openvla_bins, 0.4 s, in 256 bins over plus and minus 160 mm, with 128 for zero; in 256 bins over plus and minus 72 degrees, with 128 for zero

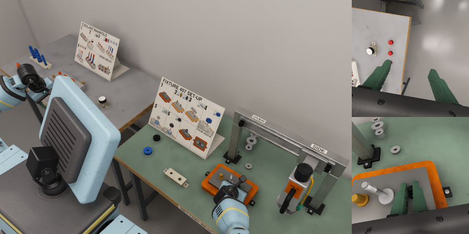R 297 325 1327, 49 2 87, 79 42 -45, 10. L -581 -70 1357, 12 50 86, -68 67 -29, 72. Base. Camera 1248, -3 -70 -71

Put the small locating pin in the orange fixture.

128 128 128 128 128 128 117 128 128 128 128 128 128 167 128 128 128
